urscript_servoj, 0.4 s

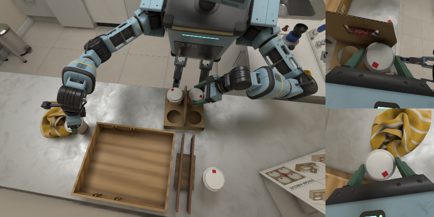R joints 108 45 -62 66 -132 98 70, 661 -493 96, 23 -40 -89, -86 -51 1, 84. L joints 98 41 -63 126 -90 68 -7, 410 32 103, 3 -67 -74, -100 -5 1, 84. Torso joints 388. Base. Camera 801 -25 726, -42 -12 -90, -21 98 -4
servoj([1.8876, 0.7865, -1.0852, 1.1453, -2.3081, 1.7068, 1.2242]) # right
rq_move(61) # right
servoj([1.7178, 0.7217, -1.1064, 2.1920, -1.5632, 1.1795, -0.1230]) # left
rq_move(61) # left
set_torso([0.388])
set_base([0.000, 0.000, 0.0000])

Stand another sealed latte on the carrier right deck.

servoj([1.8873, 0.7866, -1.0858, 1.1467, -2.3090, 1.7065, 1.2254]) # right
rq_move(80) # right
servoj([1.7083, 0.7222, -1.1120, 2.1933, -1.5740, 1.1725, -0.1255]) # left
rq_move(31) # left
set_base([0.000, 0.000, 0.0001])
